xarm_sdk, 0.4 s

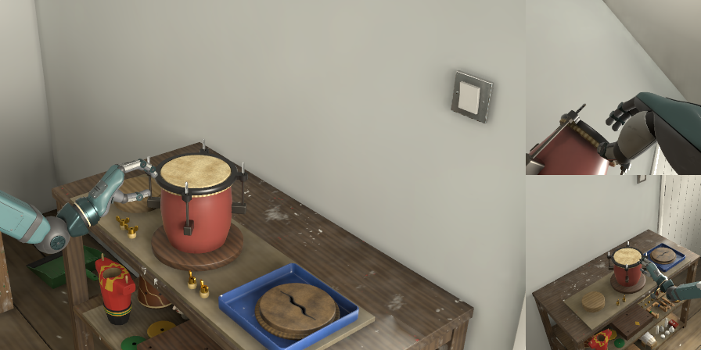R 601 -13 218, 95 -5 -30, 30 -1 95, 32, tips 15 23 124, 24 70 126, 7 70 125. Base. Camera -134 -1314 1029, 56 68 -47, 78 -62 2
arm.set_servo_cartesian([601.5, -12.8, 218.2, 107.7, 0.4, 86.9])
arm.set_gripper_position(282)
arm.move_thumb(15.0, 23.3, 124.3)
arm.move_index(24.2, 70.0, 125.9)
arm.move_middle(6.6, 70.3, 125.5)
base.move(0.0, 0.0, 0.0)

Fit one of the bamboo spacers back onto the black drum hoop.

arm.set_servo_cartesian([600.1, -12.7, 217.8, 109.0, 0.0, 86.9])
arm.set_gripper_position(279)
arm.move_thumb(14.7, 23.3, 124.2)
arm.move_index(24.2, 70.7, 125.8)
arm.move_middle(6.5, 70.8, 125.6)
base.move(-0.2, 0.0, 0.0)
